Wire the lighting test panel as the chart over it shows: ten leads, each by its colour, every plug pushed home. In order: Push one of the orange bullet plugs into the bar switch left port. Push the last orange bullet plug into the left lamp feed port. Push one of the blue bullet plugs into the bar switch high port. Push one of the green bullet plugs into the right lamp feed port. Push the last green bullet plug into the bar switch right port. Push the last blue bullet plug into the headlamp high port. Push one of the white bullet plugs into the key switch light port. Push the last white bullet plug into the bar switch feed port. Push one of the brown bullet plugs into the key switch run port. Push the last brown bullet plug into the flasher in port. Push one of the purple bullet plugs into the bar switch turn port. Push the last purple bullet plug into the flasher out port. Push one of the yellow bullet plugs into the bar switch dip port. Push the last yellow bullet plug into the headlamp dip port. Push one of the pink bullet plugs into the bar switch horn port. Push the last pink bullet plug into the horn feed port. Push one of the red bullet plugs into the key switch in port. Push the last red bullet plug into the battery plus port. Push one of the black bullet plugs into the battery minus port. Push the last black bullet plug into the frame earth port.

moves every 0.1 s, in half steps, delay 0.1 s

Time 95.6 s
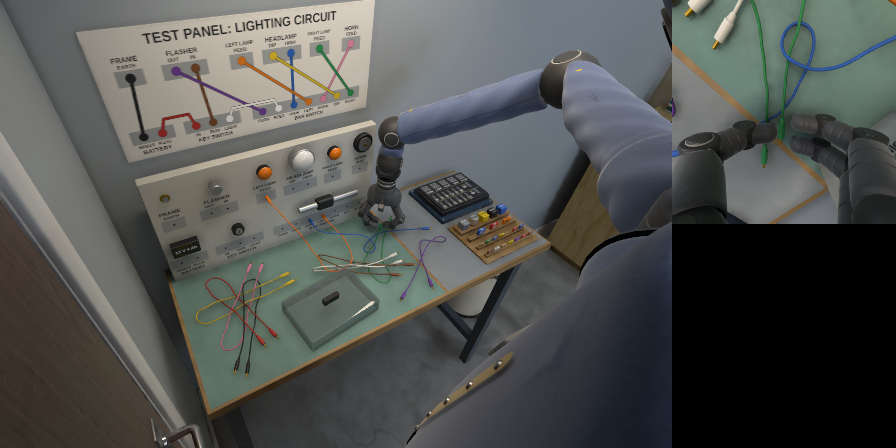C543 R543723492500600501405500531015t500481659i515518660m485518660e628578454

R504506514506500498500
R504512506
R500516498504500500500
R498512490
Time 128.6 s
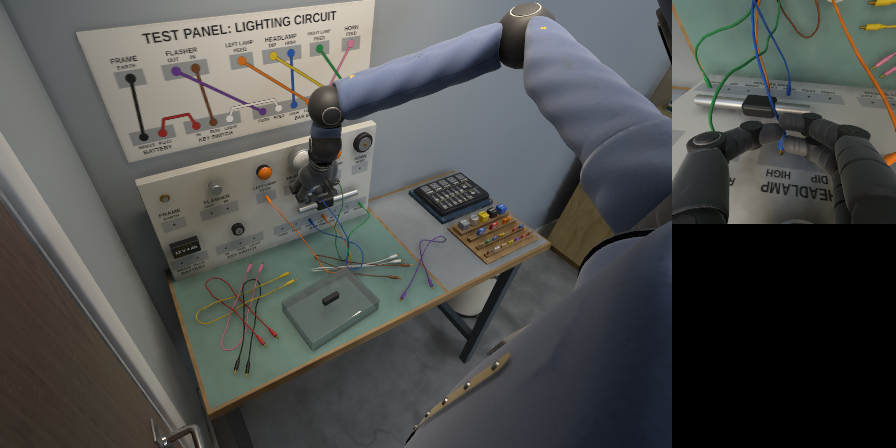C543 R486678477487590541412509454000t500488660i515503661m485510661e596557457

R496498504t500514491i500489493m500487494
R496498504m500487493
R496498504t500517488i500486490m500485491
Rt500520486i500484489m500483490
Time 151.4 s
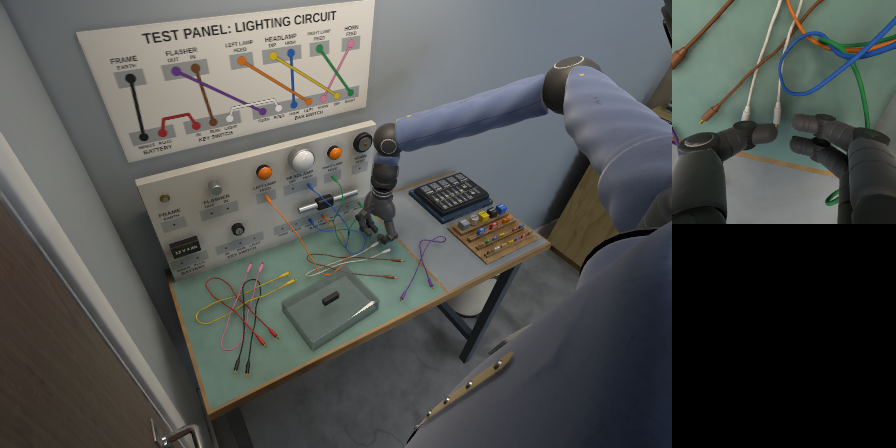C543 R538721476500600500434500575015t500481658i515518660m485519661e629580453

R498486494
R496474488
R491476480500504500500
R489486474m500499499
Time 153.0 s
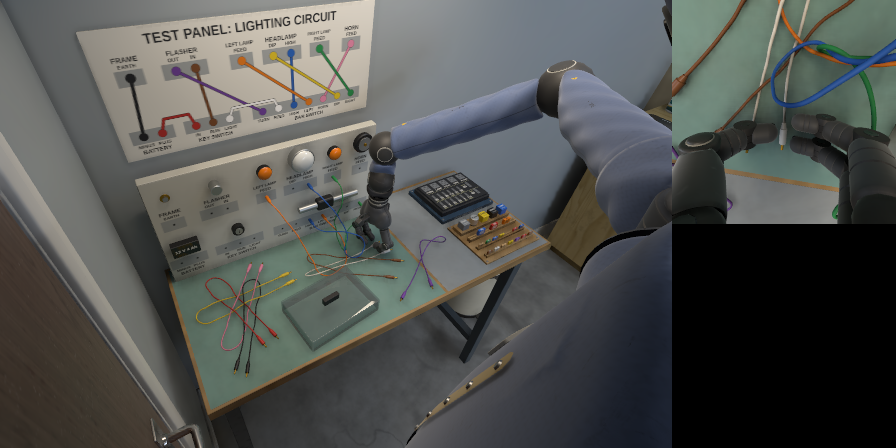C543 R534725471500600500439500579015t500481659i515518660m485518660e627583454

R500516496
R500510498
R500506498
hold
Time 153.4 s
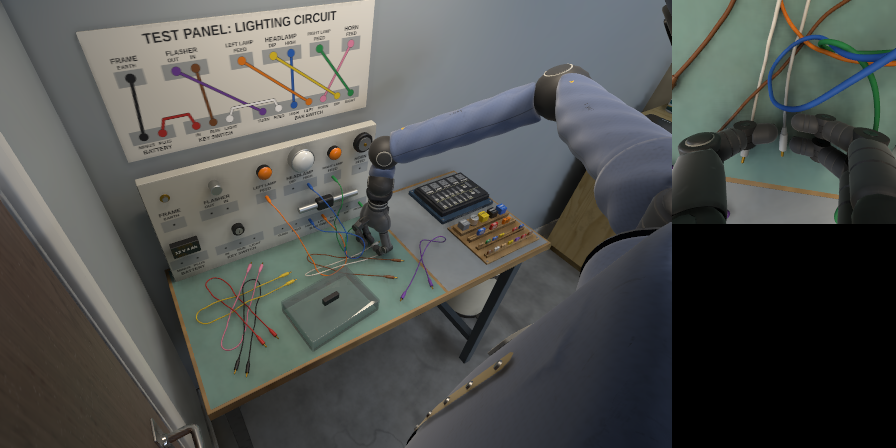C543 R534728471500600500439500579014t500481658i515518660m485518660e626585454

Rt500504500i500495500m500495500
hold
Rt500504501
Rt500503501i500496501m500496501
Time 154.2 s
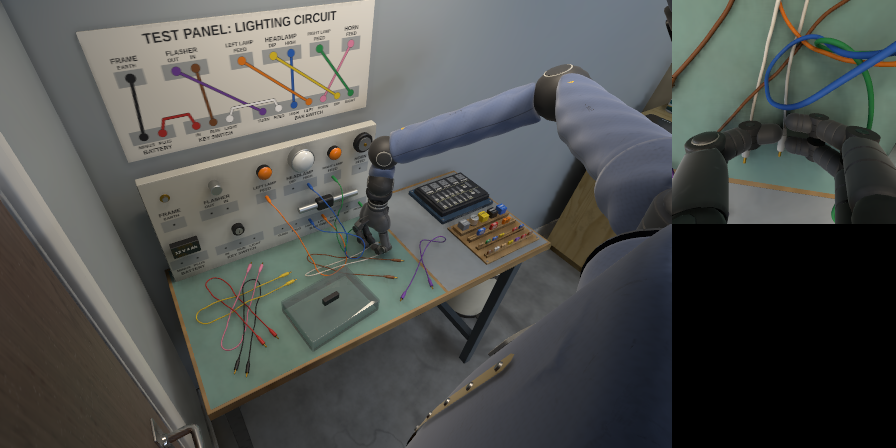C543 R534728471500600500439500579002t500486658i515510660m485512660e626585454

Rt500498501m500502501
Ri500496501
Ri500496501
Ri500496501
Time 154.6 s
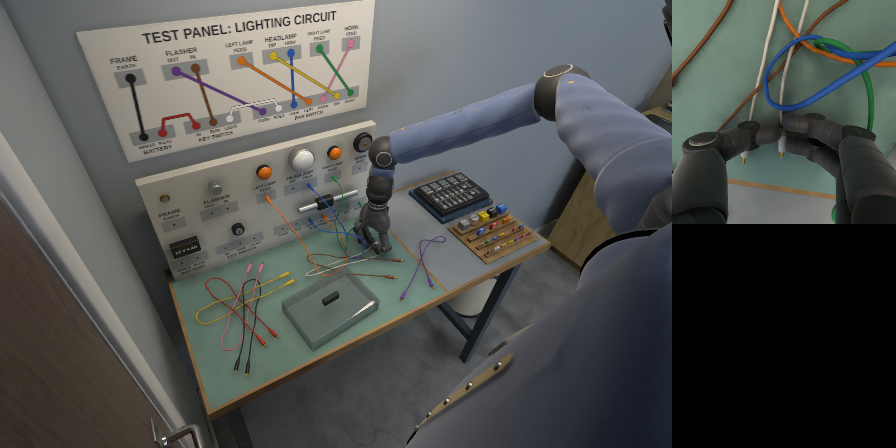C543 R534728471499600500439500579002t500485657i515506659m485513659e626585454

Rt500503500i500499500m500499500
hold
hold
Rm500498500
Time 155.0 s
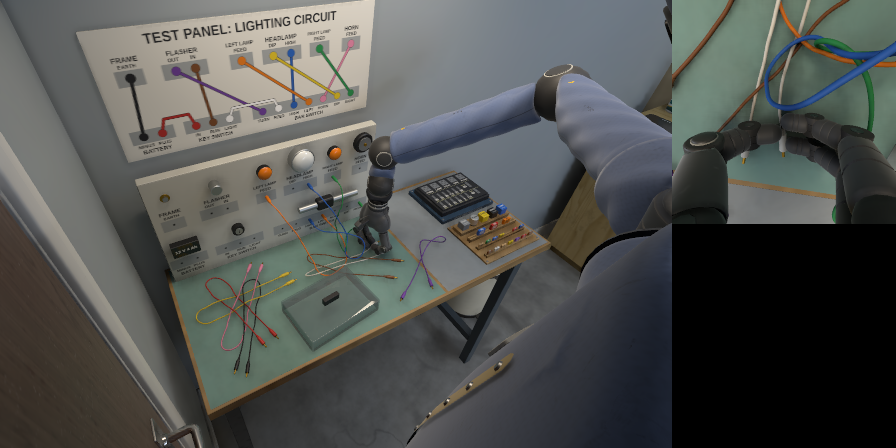C543 R534728471499600500439500579001t500486658i515506659m485513659e626585454

hold
hold
R502500496
R502492496
R504472492502498498500
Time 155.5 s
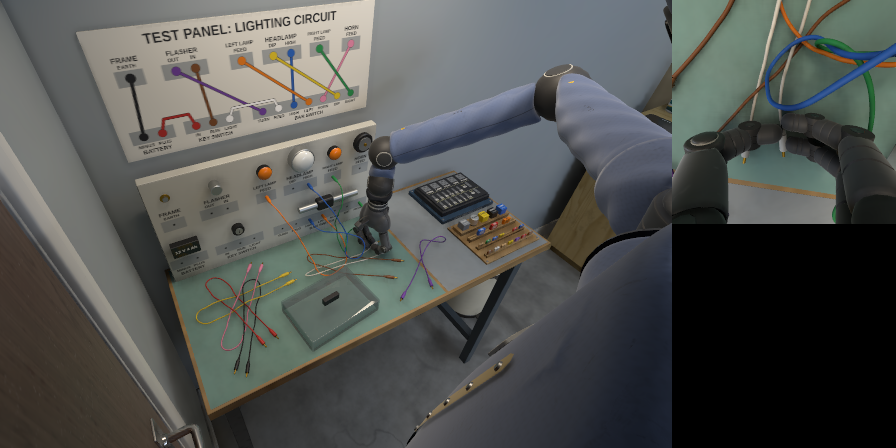C543 R534728471500600500439500579001t500486658i515506660m485513659e626585454

R506444484502494498500t500503499i500497499m500497499
R513422466502488496500e524462497
R519414448504480494500t500504498i500497498m500497499e522456497
R510418432504472492500i500496498m500496499e508460500
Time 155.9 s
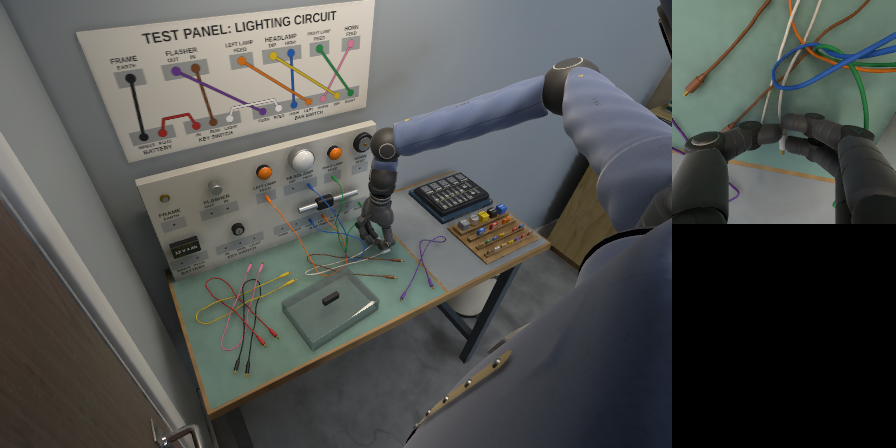C543 R537715466501600502433500574000t500487658i515506660m485512660e632577453

R494430424504468490500t500505497m500496498
R460444423506468490500i500495497m500495498e438470514
R432458424508468490500t500506497e404474518
R412462424508466490500i500495497e378482517
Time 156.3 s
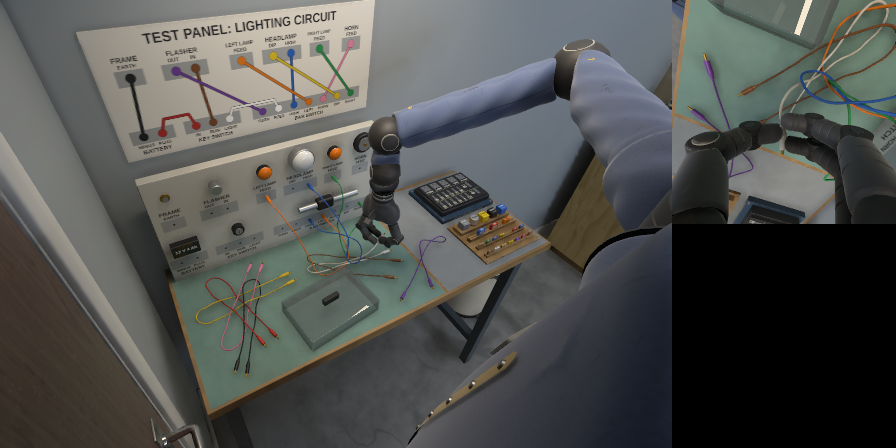C543 R532701450506600508417501556000t500487658i515505660m485512660e620570456

R406466426508466490500t500507496i500494497m500494497e372484513
R404472430508468492500e366486505
R396476441508468494500t500508496m500493497e366486499
R393490451508468494500t500508495i500493496e362494492
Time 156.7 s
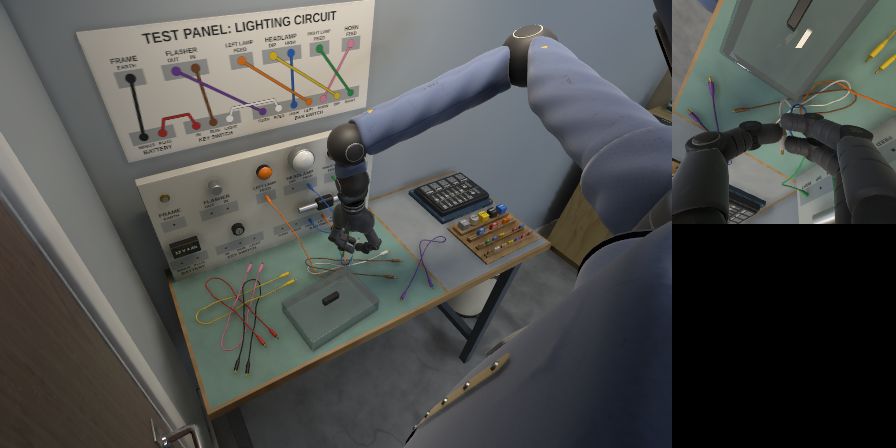C543 R514695437509598515407503537000t500487659i515505660m485512660e598566457

R387494461510468496500t500509495m500493497
R385500463510468496500t500510494i500492495m500492496
R383498465510468498500
R385502471512466498500t500511494i500492495m500491496e389500469
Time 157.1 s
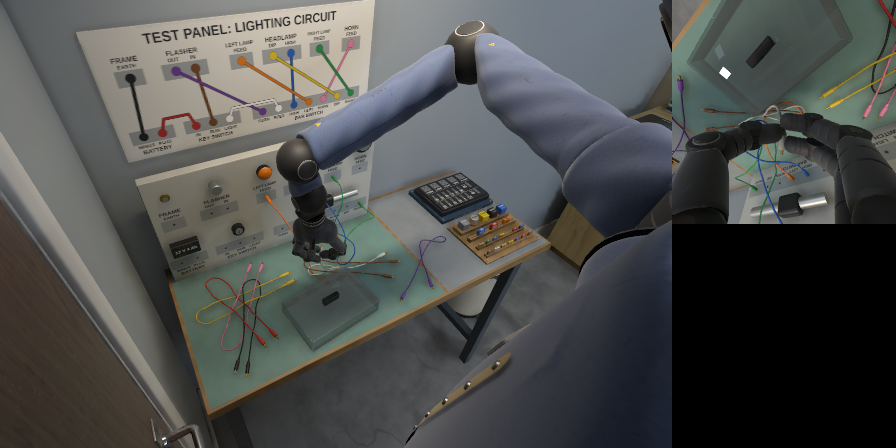C543 R489694429509597524401506513000t500487659i515505660m485511660e567565454

R389510481512464500500i500491495e395492465
R392520493514460500500t500511493m500490495e397478459
R392530507514458502500t500512492i500490494e409490460
R396538519514460504500t500513492m500489495e439516472
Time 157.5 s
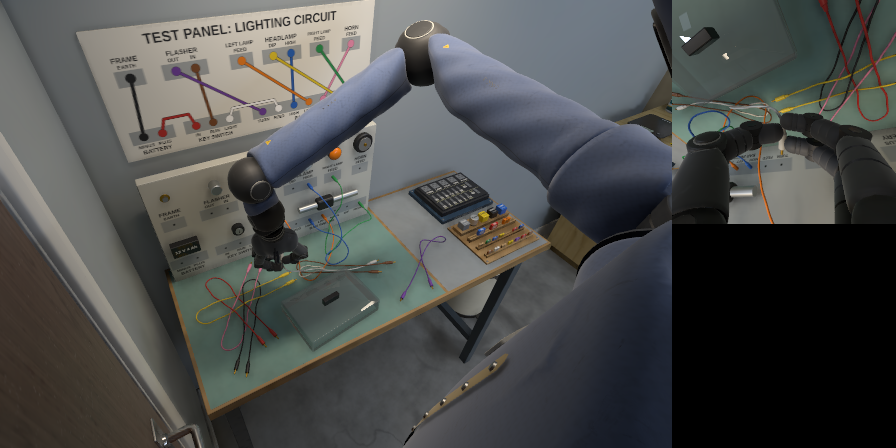C543 R460698426501593536402508481000t500488659i515504661m485511660e536562443

R405538532512462504500i500489493e464542485
R421534552510472504500t500514491m500489494
R442528570506484506500m500488494
R478528575502492504500t500515490i500488492
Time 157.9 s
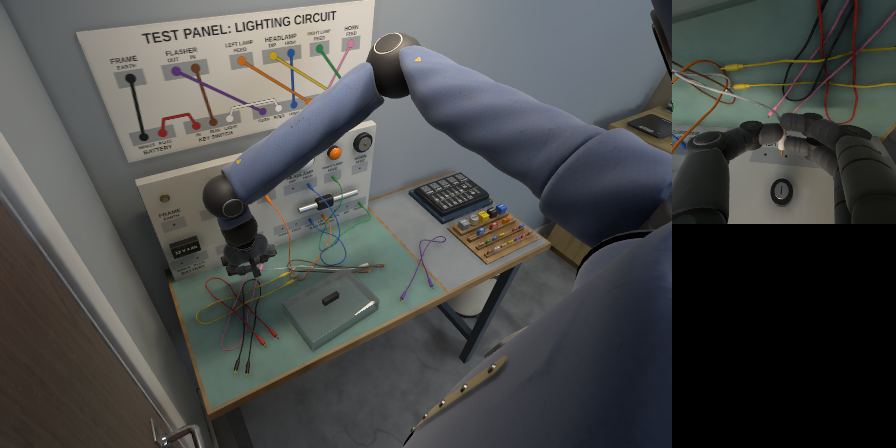C543 R442705433492591541409510460000t500488659i515504661m485511660e530568440

R512530572m500487493
R533528555t500516490
R541524537t500516489i500487492e543514523
R531516521502500502500m500486493e526508513
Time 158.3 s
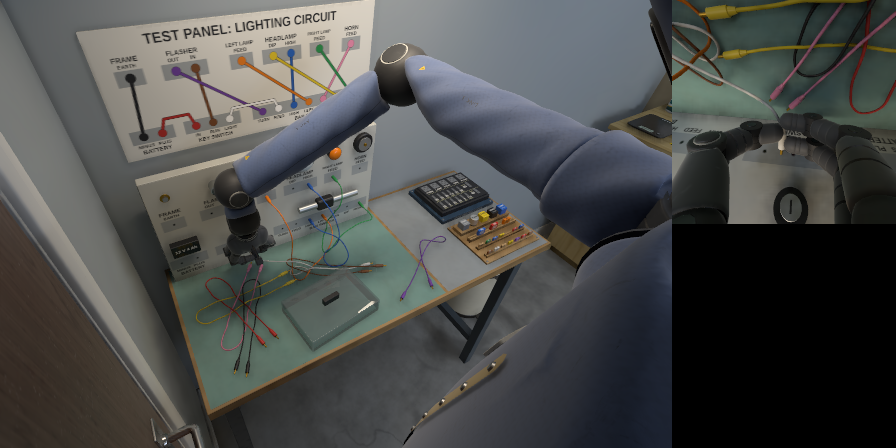C543 R442712448490590541410509457000t500488659i515504661m485511660e536573444

R518508512502500502500t500517488i500486491m500486492e516504510
R508502502e510506506
hold
Rt500518487i500485490m500485491
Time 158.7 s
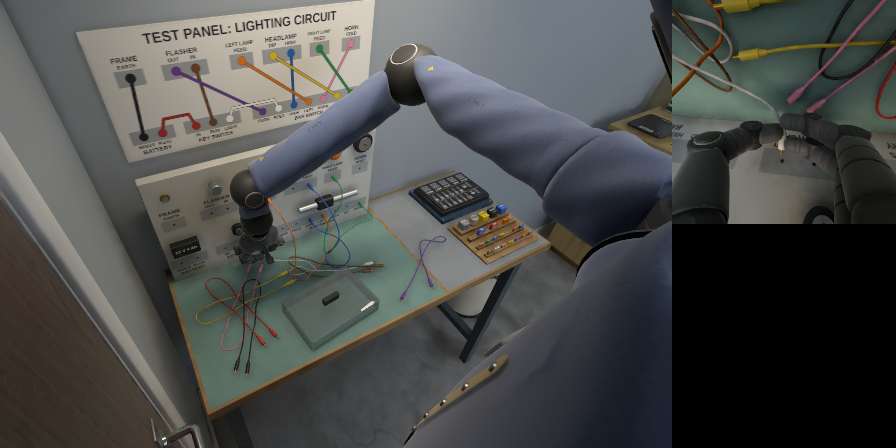C543 R446715452488590542410509457000t500488659i515504661m485511660e540574446

hold
Rt500519487m500484491
Rt500520486i500484489
Rm500483491
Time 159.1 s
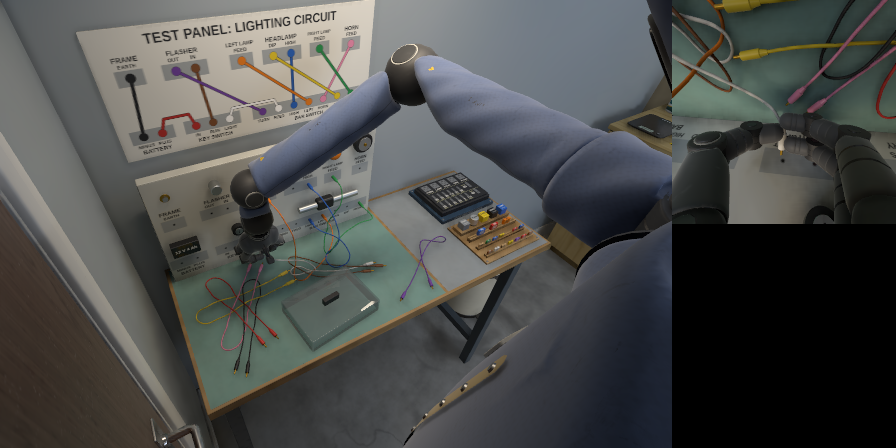C543 R447715452488590542410509457000t500488659i515504661m485511660e540574446

R498496500t500520485m500483490
R492490506t500521485i500483488m500482490
R488488510
R490492508
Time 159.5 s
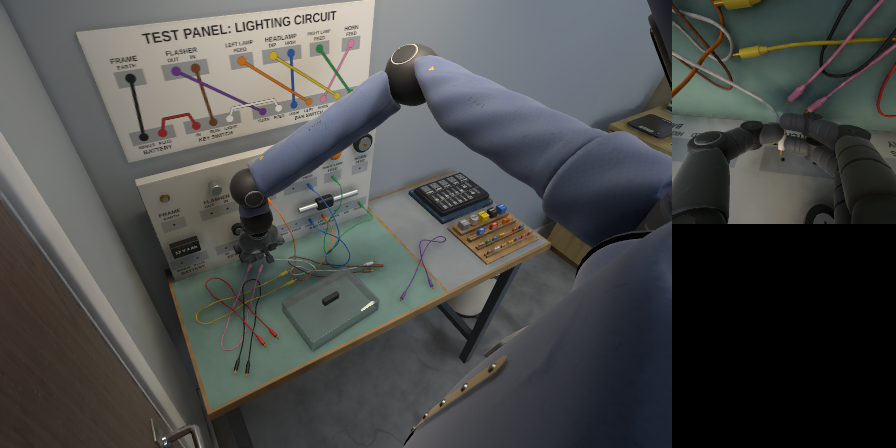C543 R445714453489590542410509457000t500488659i515504661m485511660e540573445

R494498506t500522484i500482488m500481489
R496500504
R498500504t500523483i500481487m500480488
R496498504
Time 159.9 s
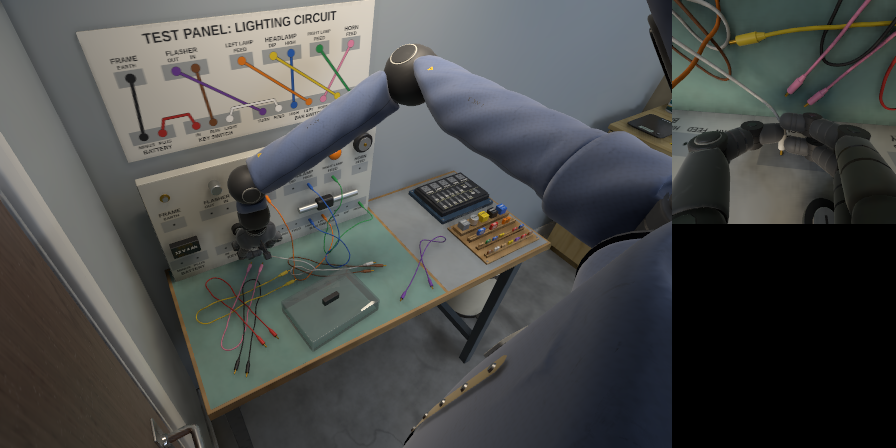C543 R444714455489590542410509457000t500488660i515504661m485511660e540574445

R496498504
R498496504t500524481i500480485m500479487
hold
hold
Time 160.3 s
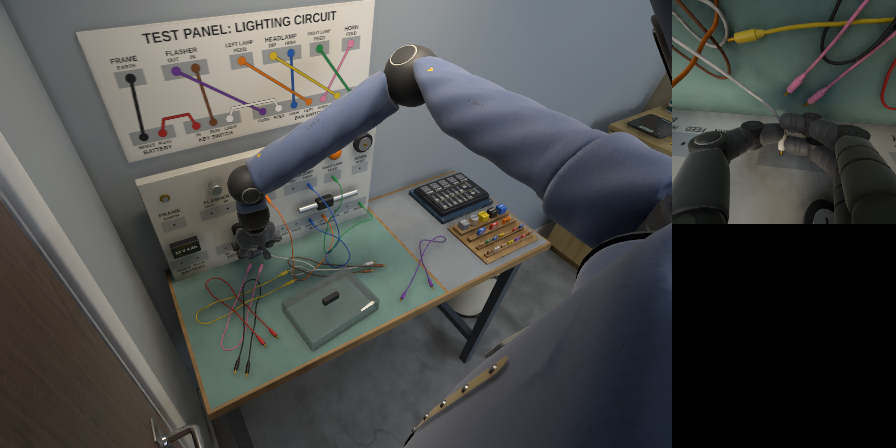C543 R444715456489590542410509457000t500488660i515504661m485511660e540574445

R498492502504500502500
R498488502506500504500t500525480i500479484m500478486
R498484502508500504500
R496478502512502506500
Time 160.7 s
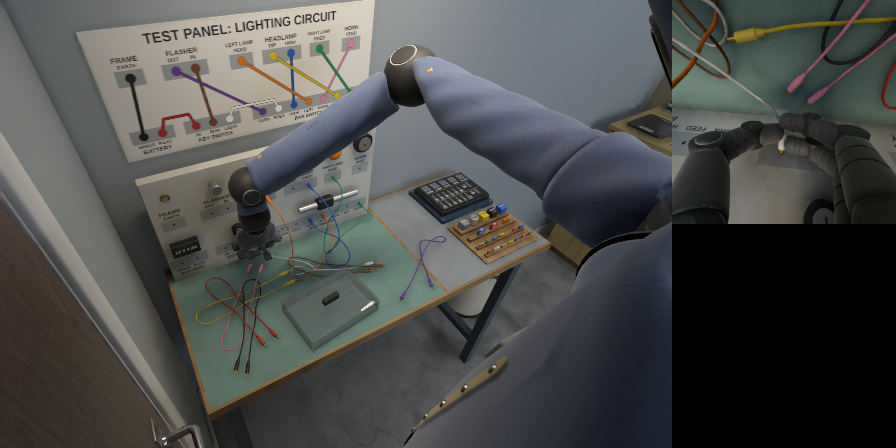C543 R444714456487589544410509457000t500489660i515504661m485511661e540574445

R494474504512504506500
R492472506512506506500t500526479m500476484
R488478510508506504500
R486488510504506502500e486502492
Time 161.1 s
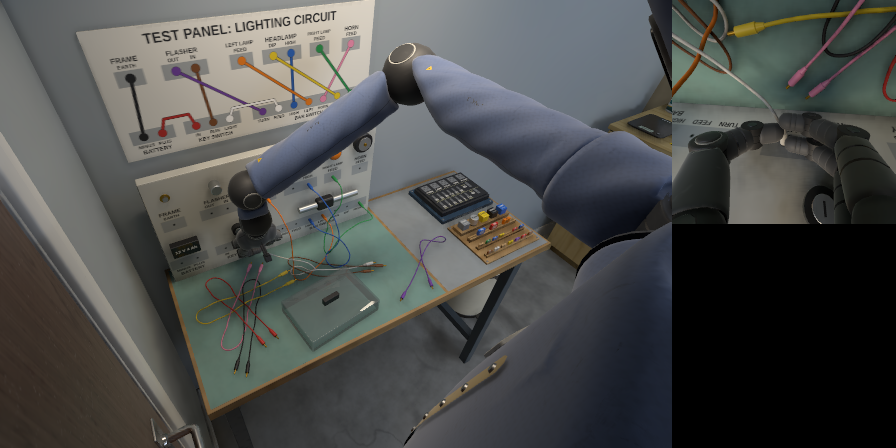C543 R444711456486585551409509460000t500488660i515503661m485512662e539573445

R486492512502508502500t500527478e484502492
R484494516502508502500
R482494514502506502500m500489493
R482492514
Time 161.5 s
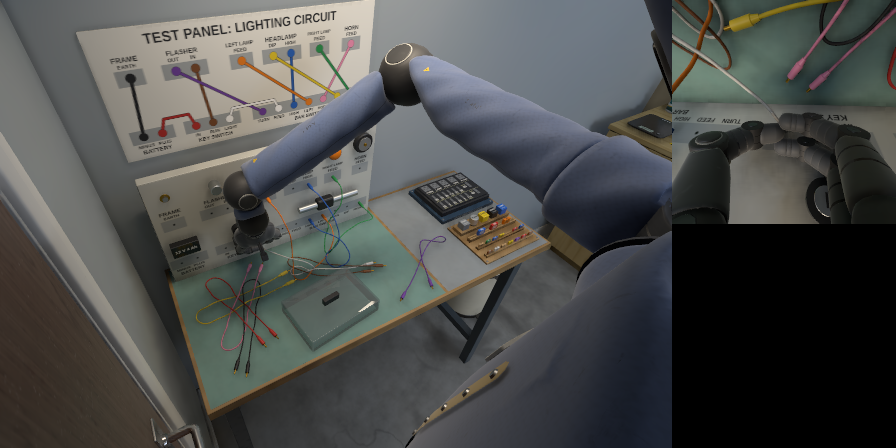C543 R444710457488584553407509465000t500489660i515503660m485499655e536573443

hold
hold
R492496506
R500498500t500526479i500480486
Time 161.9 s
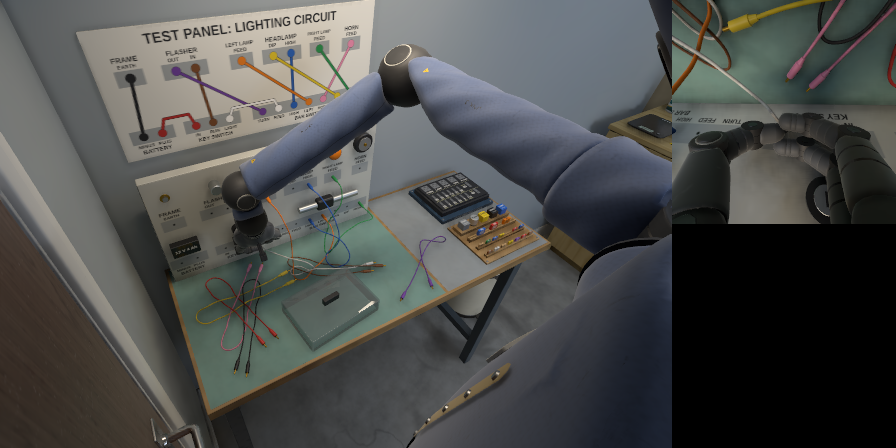C543 R444710457489584553406509466000t500489660i515503660m485499655e536573443

R502498498t500519485i500487491m500496496
Rt500504494i500502497m500509502
Rt500493499i500513500m500518504
Rt500491500i500514501m500517505
